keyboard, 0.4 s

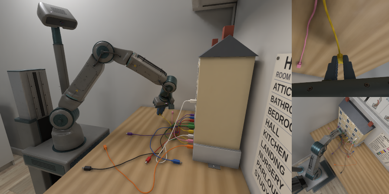R 79 330 833, -18 87 45, -93 -1 -36, 11. Base. Camera 1268, 0 26 96, 100 2 0

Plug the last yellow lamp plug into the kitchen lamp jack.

> a12 r15 w6 e24 x11
